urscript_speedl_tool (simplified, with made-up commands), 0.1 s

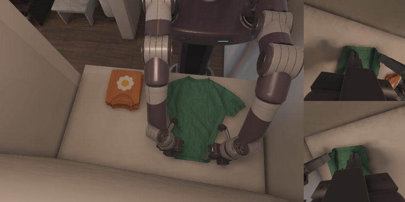R 35 848 67, 35 91 -23, -91 38 13, 3. L 160 851 45, -40 91 -12, -91 -38 14, 3. Base. Camera 916, -9 94 34, 100 9 0

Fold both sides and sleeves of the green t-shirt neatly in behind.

right: speedl(in_tool([-0.013, -0.013, 0.043, 0.17, 0.02, 0.03]), a=5)
right: rq_move(244)
left: speedl(in_tool([-0.008, 0.021, 0.045, -0.17, -0.05, -0.04]), a=5)
left: rq_move(244)
set_base([0.000, 0.000, 0.00])
